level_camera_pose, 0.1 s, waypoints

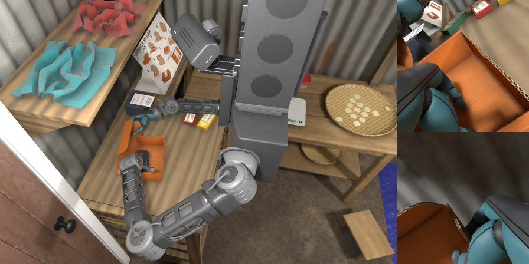R -325 1075 805, -40 35 -85, -91 -1 42, 4, tips 17 35 122, 16 62 124, 6 46 70, -10 40 62. L -264 1189 690, 0 100 0, -7 0 -100, 21, tips 15 -21 125, 15 -70 125, 7 -43 74, -10 -40 66. Base. Camera 1216, -1 80 60, 100 2 0
R419769451460535415409499542004t500500500i500500500m500500500r500500500 L434797423500600500493500400021t500500500i500500500m500500500r500500500 B500500500

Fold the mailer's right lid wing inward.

R419770449461535415409499541000t499504499i502487496m500500497r500500497 L435800422500600500492500400017t498496500i500499500
